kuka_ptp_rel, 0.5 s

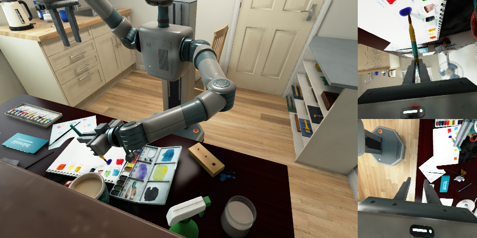R joints 149 20 -123 84 -36 92 134, 541 -118 377, 0 0 -100, 100 8 0, 45. L joints 91 39 -95 72 -25 52 104, 756 94 124, 11 -91 -40, 99 12 -1, 13. Torso joints 488. Base. Camera 994 623 610, -67 -37 -64, -49 87 1

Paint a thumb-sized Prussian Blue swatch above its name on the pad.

L: PTP_REL {A1 -0.01, A2 -0.67, A3 -0.02, A4 -0.23, A5 -0.08, A6 -0.40, A7 0.22}
L: GRIP(0.0)
